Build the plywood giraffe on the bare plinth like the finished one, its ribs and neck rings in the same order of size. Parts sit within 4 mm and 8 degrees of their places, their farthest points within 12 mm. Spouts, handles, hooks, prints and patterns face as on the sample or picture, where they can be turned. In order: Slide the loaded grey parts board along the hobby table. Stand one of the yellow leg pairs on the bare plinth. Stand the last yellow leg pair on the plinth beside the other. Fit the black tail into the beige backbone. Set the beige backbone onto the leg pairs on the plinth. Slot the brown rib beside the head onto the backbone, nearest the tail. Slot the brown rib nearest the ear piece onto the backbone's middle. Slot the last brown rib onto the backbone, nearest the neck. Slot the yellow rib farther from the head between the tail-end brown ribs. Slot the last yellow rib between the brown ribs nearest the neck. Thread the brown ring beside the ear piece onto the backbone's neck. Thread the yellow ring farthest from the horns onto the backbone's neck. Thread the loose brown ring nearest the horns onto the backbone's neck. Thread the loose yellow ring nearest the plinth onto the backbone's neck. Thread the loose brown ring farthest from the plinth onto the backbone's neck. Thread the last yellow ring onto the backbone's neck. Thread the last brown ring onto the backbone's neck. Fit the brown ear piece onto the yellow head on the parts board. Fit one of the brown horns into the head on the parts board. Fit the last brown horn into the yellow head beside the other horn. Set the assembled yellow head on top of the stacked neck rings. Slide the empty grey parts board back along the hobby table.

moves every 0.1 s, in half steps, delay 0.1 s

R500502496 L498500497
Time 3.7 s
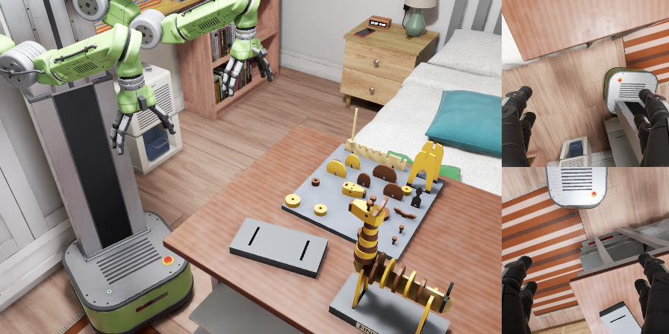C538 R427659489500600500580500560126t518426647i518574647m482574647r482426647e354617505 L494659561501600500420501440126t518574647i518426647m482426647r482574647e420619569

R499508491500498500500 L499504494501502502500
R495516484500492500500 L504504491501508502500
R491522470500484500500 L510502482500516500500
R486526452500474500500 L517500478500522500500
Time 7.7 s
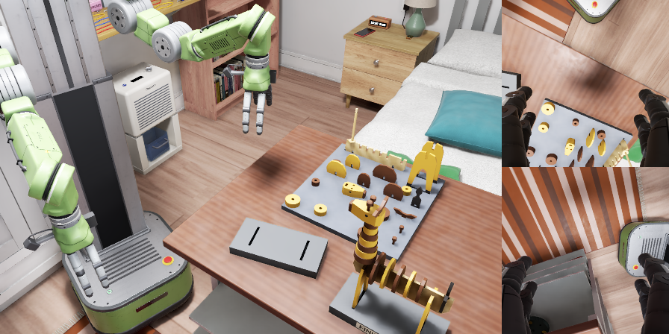C538 R402693412498600503441497581126t518426647i518574647m482574647r482426647e360616469 L501658511499600501523499597126t518574647i518426647m482426647r482574647e441621549

hold
L501502497
hold
L499502491500510500500
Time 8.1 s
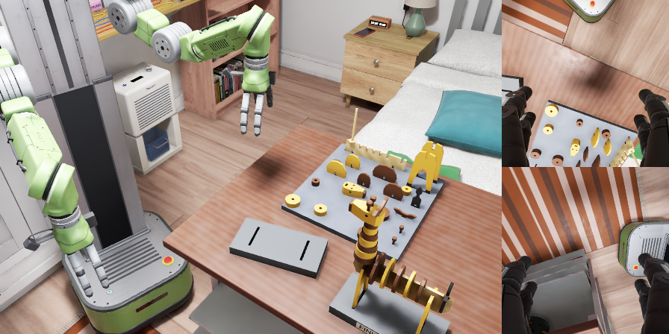C538 R402693412498600503441497581126t518426647i518574647m482574647r482426647e360616469 L501658511500600501526499597126t518574647i518426647m482426647r482574647e442621548

L496502482501524502500
L496502474501534502500e504496502
L496502474500536500500e502494503
Re497502518 L494504475500536500500e499494506
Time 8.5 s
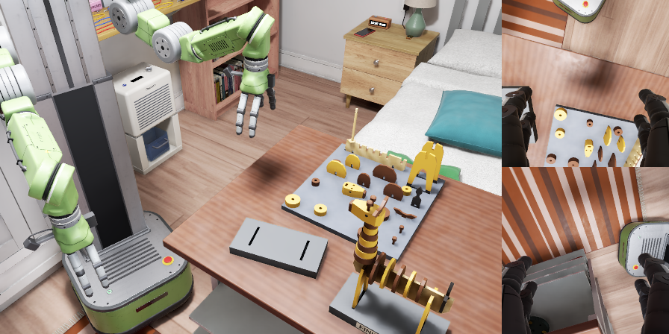C538 R402693412498600503441497581126t518426647i518574647m482574647r482426647e360615469 L500658508499600501543499590126t518574647i518426647m482426647r482574647e442621547

Re498506520 L495504477500536500500e499494506
Re498508520 L495502477500538500500e500494504
R502506496500500500500 L494500475500538500500
L494502475500536500500
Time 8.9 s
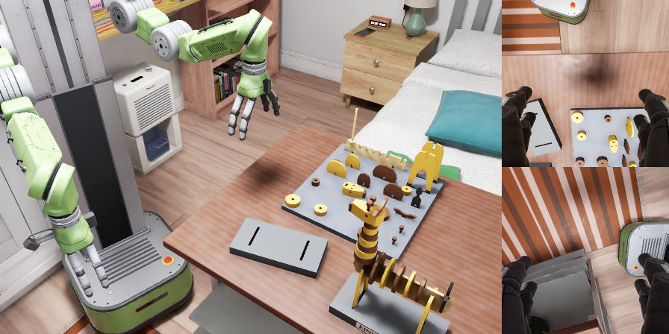C538 R402693412498600503441497581126t518426647i518574647m482574647r482426647e360616469 L499658503499600501566499575126t518574647i518426647m482426647r482574647e442619545

L494502475500536500500
L494504475501536502500
L497502476501536502500
L495504477498536501500
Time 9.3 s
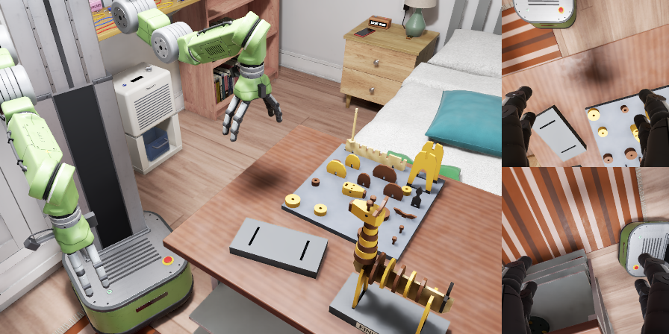C538 R402693412498600502441497581126t518426647i518574647m482574647r482426647e360616469 L498658499499600502584500555126t518574647i518426647m482426647r482574647e442619542

L494502475498536501500
R500504496 L492502476500536500500
L495500477500536500500
L496502479500536500500
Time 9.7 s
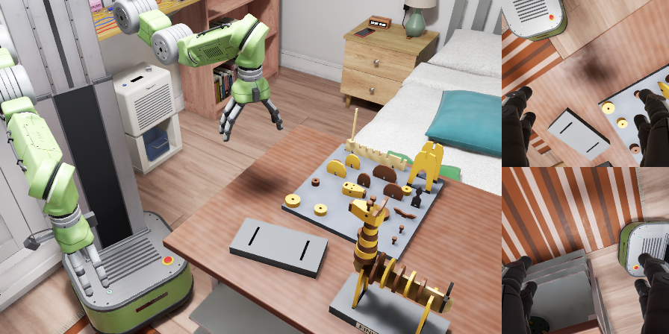C538 R402693412498600502441497581126t518426647i518574647m482574647r482426647e360616469 L497657495499600502595500530126t518574647i518426647m482426647r482574647e443619540

L495504477501536502500
L495504477501536502500
L495504477498536501500
L497502476498536501500
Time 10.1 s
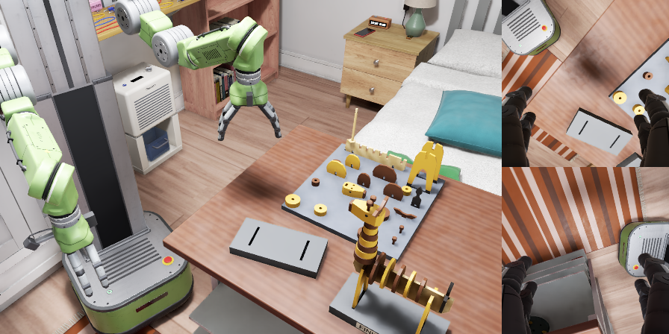C538 R402693412498600502441497581126t518426647i518574647m482574647r482426647e360616469 L496657491499600502600501503126t518574647i518426647m482426647r482574647e444619537

R501506494 L495504477500536500500
L495502477500536500500
L495502477500536500500
L495502477501536502500
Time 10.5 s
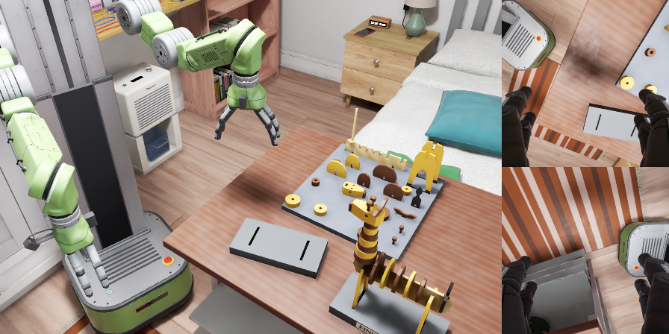C538 R402693412498600502441497581126t518426647i518574647m482574647r482426647e360616469 L494657487499600502597502477126t518574647i518426647m482426647r482574647e444620535

L495504477499536503500
L497504476498536501500
L496504479500536500500
L496504479500536500500
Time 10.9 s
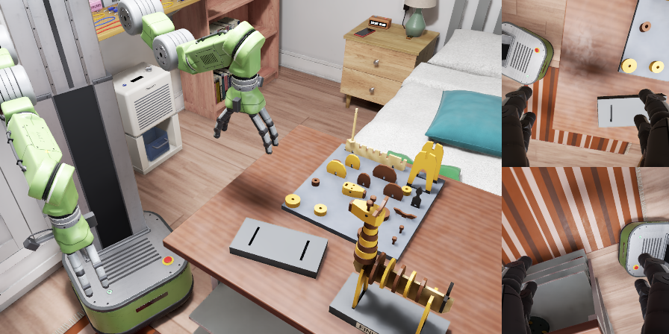C538 R402693412498600502441497581126t518426647i518574647m482574647r482426647e360616469 L493657483498600502587502451126t518574647i518426647m482426647r482574647e445620532

L496504479498536501500
L496504479498534501500
L496504479500532500500
L497504480500528500500
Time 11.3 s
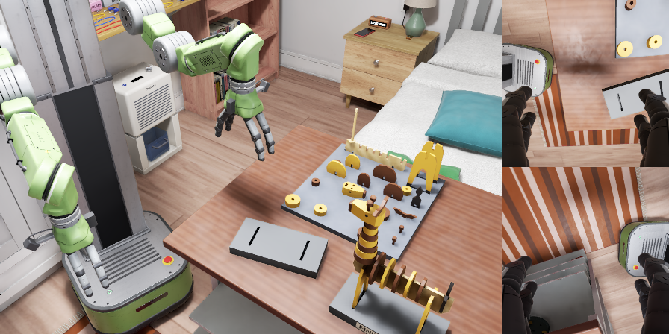C538 R402693412498600502441497581126t518426647i518574647m482574647r482426647e360616469 L492657479498600502572502430126t518574647i518426647m482426647r482574647e445620530

L499504484500522500500
L500504488500516500500
L501504490500510500500
hold
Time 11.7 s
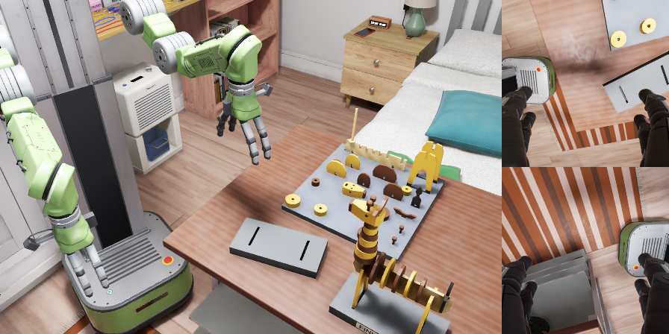C538 R402693412498600502441497581126t518426647i518574647m482574647r482426647e360616469 L492657477499600502560503420126t518574647i518426647m482426647r482574647e446620528

L501504494500502500500
L501504494
hold
hold
hold
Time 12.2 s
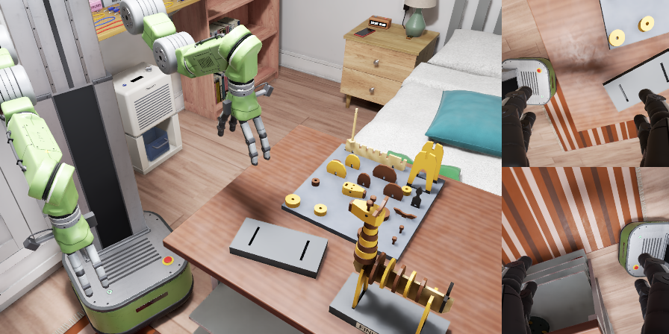C538 R402693412498600502441497581126t518426647i518574647m482574647r482426647e360616469 L492657477499600502559503419126t518574647i518426647m482426647r482574647e446620527

hold
R502508492 L502508492
R502510492
L502508492
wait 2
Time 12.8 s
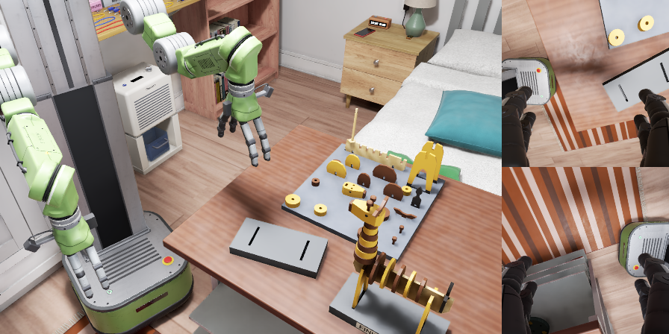C538 R402694412498600502441497581126t518426647i518574647m482574647r482426647e360616468 L492657476499600502559503419126t518574647i518426647m482426647r482574647e446621527

hold
B500502501
B501508505
B503517511
B505528518
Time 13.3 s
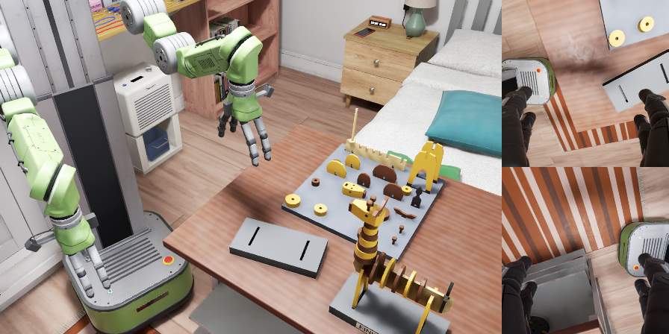C538 R403694412498600502441497581126t518426647i518574647m482574647r482426647e362616469 L492657477499600502559503419126t518574647i518426647m482426647r482574647e447621528

B507538524
B508546529
B509552532
B509557535
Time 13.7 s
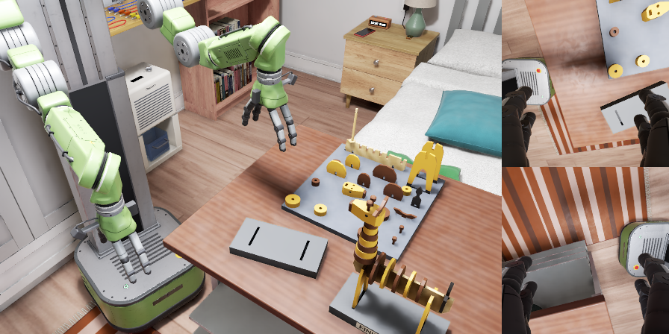C538 R423694421498600502436497577126t518426647i518574647m482574647r482426647e381616477 L508657490499600502564503423126t518574647i518426647m482426647r482574647e463621541

B509559537
B509558537
B510557536
B509554535
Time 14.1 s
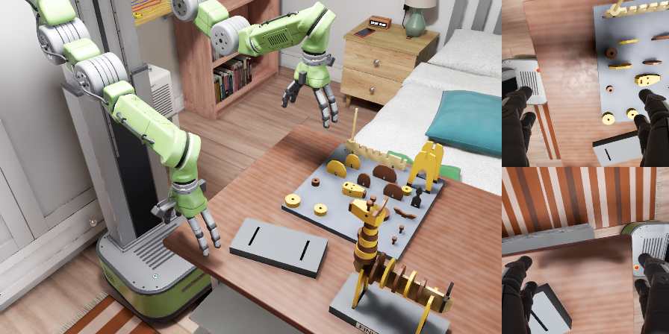C538 R464696441498600503428496569126t518426647i518574647m482574647r482426647e411616493 L540659520498600503572503431126t518574647i518426647m482426647r482574647e485621566

B507550533
B506544528
B505535522
B504525515
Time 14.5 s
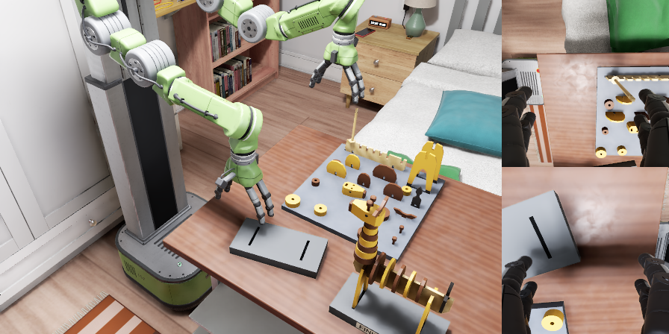C538 R491694462497600502422497562126t518426647i518574647m482574647r482426647e435616510 L561659548498600501578503438126t518574647i518426647m482426647r482574647e502621589

B503514509
L491494490502500499500
hold
hold
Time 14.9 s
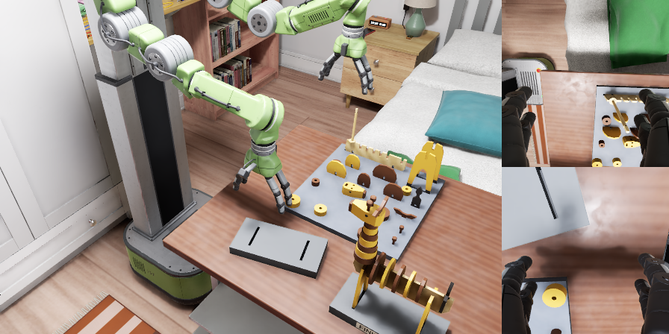C538 R503695471497600502419497559126t518426647i518574647m482574647r482426647e444616515 L569658559497600502581503441126t518574647i518426647m482426647r482574647e508621597

hold
hold
hold
hold
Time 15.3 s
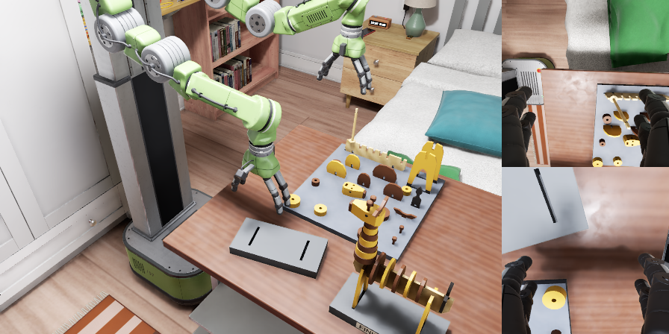C538 R502694471498600502419497559126t518426647i518574647m482574647r482426647e444616515 L568658559498600502581503441126t518574647i518426647m482426647r482574647e508621597

hold
hold
hold
R503508505 L496510501
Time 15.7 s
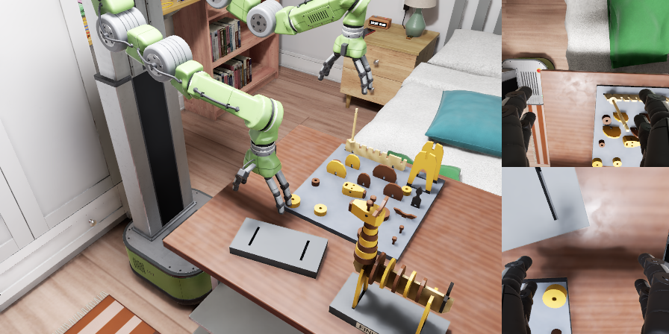C538 R503695471497600502419497559126t518426647i518574647m482574647r482426647e444616515 L569658559497600502581503441126t518574647i518426647m482426647r482574647e508621597

R510518508 L499528502
R510522508 L499556502e495522503
R503520505 L499576502e487522507
R499512502e503502497 L498590500e487528507
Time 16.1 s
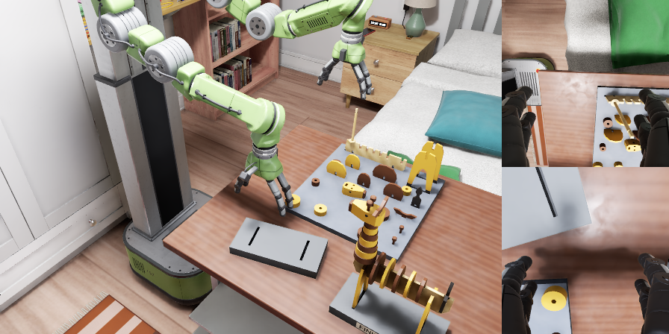C538 R504697471497600502419497559126t518426647i518574647m482574647r482426647e445617515 L569662559497600502581503441126t518574647i518426647m482426647r482574647e508624597

L496590501
L496590501
L497586503
L499578502
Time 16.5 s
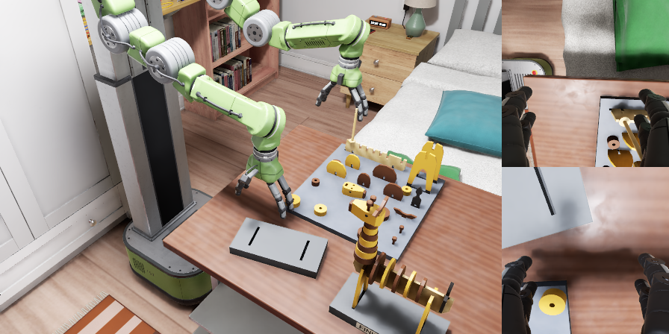C538 R505700472497600502419497559126t518426647i518574647m482574647r482426647e445617515 L569684559497600502581504441126t518574647i518426647m482426647r482574647e505630599

L498564500
L498542500
R499502502 L496528501
R501518504 L495530497
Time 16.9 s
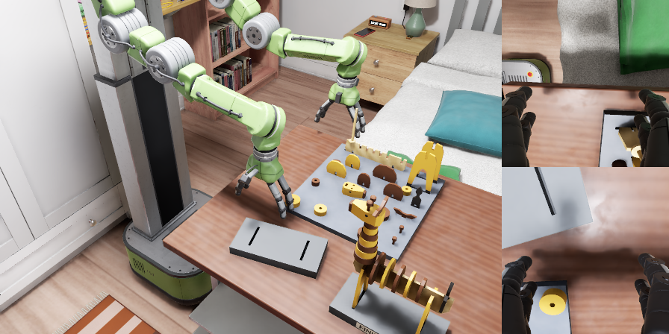C538 R505700472497600502419497559126t518426647i518574647m482574647r482426647e445617515 L569698559497600502580504441126t518574647i518426647m482426647r482574647e505632599

R502534508 L493538496
R502534510 L492534494
R504522509 L492522494
R505512511 L491510490
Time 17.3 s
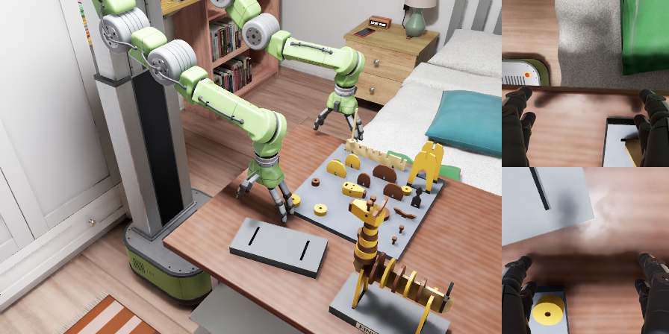C538 R505705473497600502419497559126t518426647i518574647m482574647r482426647e447619515 L568705558497600502580503441126t518574647i518426647m482426647r482574647e505632598

R505504513 L489502488
R508498515 L489498488
R508498515 L486498487
R507498513 L488498486498502500500
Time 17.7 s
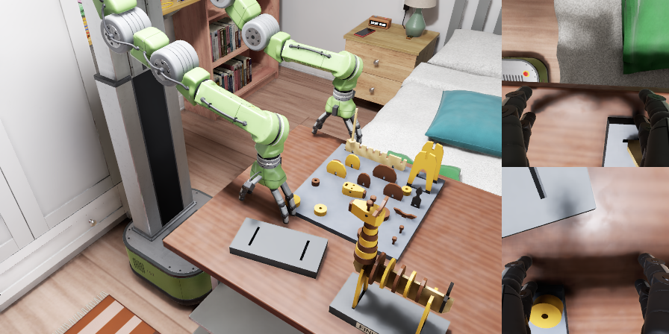C538 R507707474497600502420497560126t518426647i518574647m482574647r482426647e448620515 L567707557498600502581503441126t518574647i518426647m482426647r482574647e504632597

hold
R505498511
hold
R503498512r500498499
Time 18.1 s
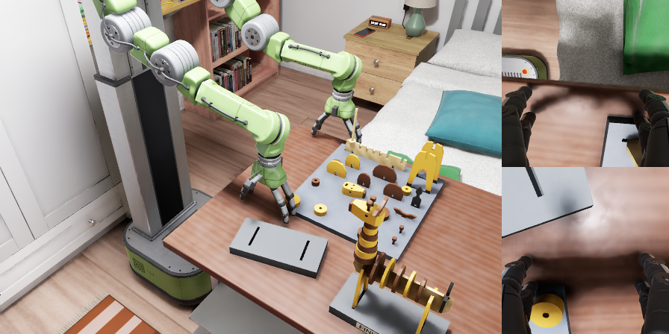C538 R507707475497600501422497562126t518426647i518574647m482574647r482427647e448620515 L566707556498600502583503444126t518574647i518426647m482426647r482574647e504632597

R502498516 L485498491
R499498519502490500500 L482496492
R494496524 L475496498499510504500
R487494528504490501500 L469494502
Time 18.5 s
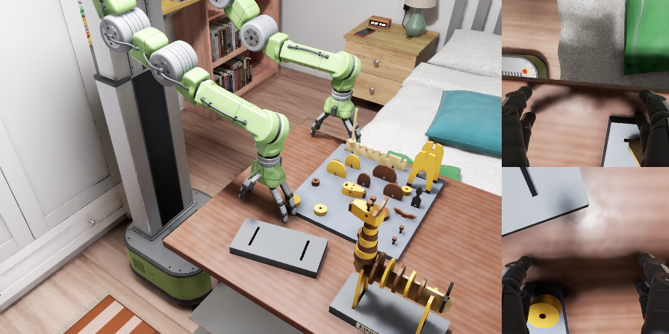C538 R506707476497600501422497562126t518426647i518574647m482574647r482423645e447620516 L565707556498600503583503445126t518574647i518426647m482426647r482577646e503633598

R478492535505490503500r500503502 L461494510501512504500r500496502
R471492538505488503500r500504502 L454492514501512506500r500495502
R461492543507488502500r500505502 L445492520502512508500r500494502
R457492548507488504500r500506502 L440492526500512508500
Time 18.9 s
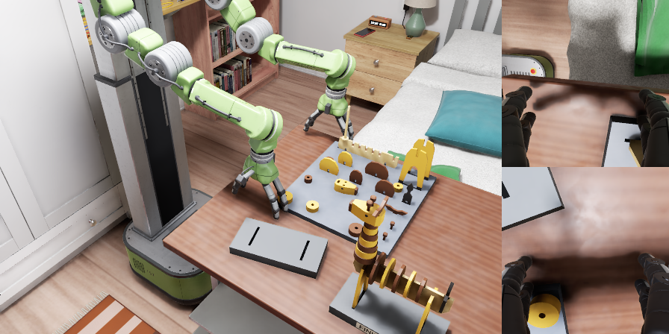C538 R500707480494600503423493563126t518426647i518574647m482574647r482422645e443622519 L559706561495600505584507446126t518574647i518426647m482426647r482577645e499636600

R450490554507488504500r500506502 L433492530502512508500r500494502
R446490557508488506500 L430492532502512510500r500494502
R445490558510488506500r500505502 L428492535502512510500
R445490558510488506500r500505502 L428492535503512512500
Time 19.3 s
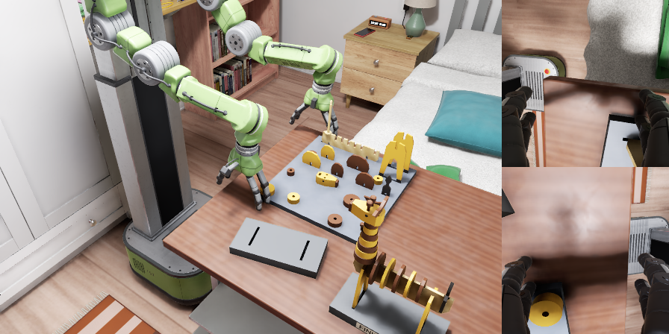C538 R488705489489599507423487563126t518426647i518574647m482574647r482425646e434624526 L547705569490599509583513446126t518574647i518426647m482426647r482575646e490640606

R446492555510488506500 L432492532503512512500r500494502
R451492552510488506500 L437492529501512510500
R460492545509488504500 L444494523500512508500r500494503
R471494538509488502500 L454494516500512508500
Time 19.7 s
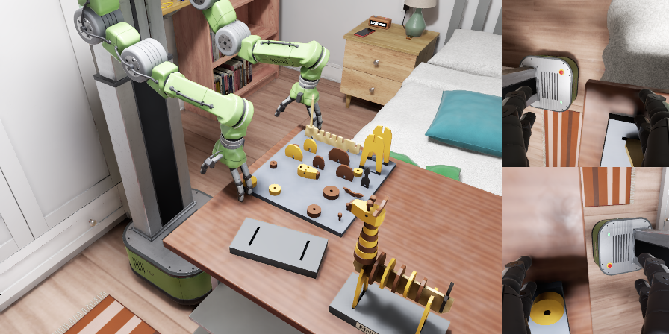C538 R476704498484598511424480562126t518426647i518574647m482574647r482426646e424624532 L535704578485598513583520447126t518574647i518426647m482426647r482574646e481643613

R483496529506488500500r500505502 L467496507
R489496521506488500500 L478498502
R492496508 L490498502
R489496497 L500498508r500493502
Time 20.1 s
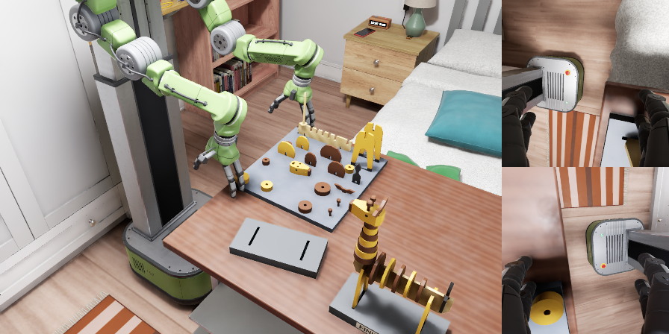C538 R471704501481597513424478562126t518426647i518574647m482574647r482425646e420624535 L530703582483598514582522447126t518574647i518426647m482426647r482575647e477644615

R490496492 L503496512497512505500
R490490492 L505490513
R492478494r500500499 L504476509r500501500
R495464495r500497499 L502464508r500504499
